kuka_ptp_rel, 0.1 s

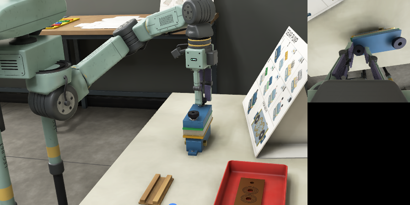R joints -71 108 68 104 66 105 151, 648 111 982, 0 0 -100, -19 -98 0, 28. Torso joints 574. Base. Camera 920 -1076 1406, -31 89 -34, 95 31 -7

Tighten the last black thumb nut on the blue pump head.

GRIP(43.0)
